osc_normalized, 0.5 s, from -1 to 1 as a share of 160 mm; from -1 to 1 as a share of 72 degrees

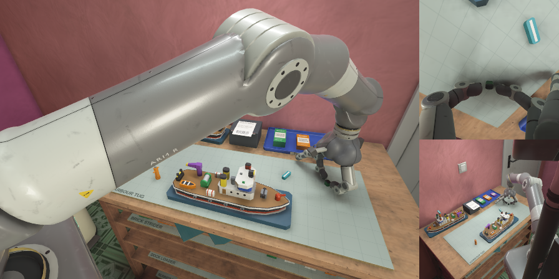R 779 -151 22, 0 0 -100, 54 84 0, 25, tips 0 -25 157, 30 124 157, 0 23 160, -30 124 157. Base. Camera 191 -269 505, 56 64 -53, 73 -68 -5

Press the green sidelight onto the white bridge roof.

[0.000, -0.001, -0.037, 0.000, 0.000, 0.000, 0.85, 0.000, 0.022, 0.002, 0.000, 0.000, 0.000, 0.000, -0.052, 0.000, 0.000, 0.000, 0.000, 0.000, 0.000, 0.000]
